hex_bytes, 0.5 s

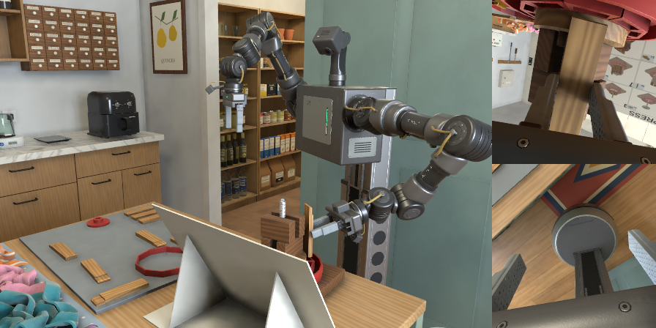R -44 209 1502, 0 100 0, -35 0 94, 110. L 174 425 1054, -93 26 -28, 29 0 -96, 33. Base. Camera 563, 0 22 97, 100 0 0

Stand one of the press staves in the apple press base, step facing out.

8008008008008008000008917FF837800800800FFF800800800
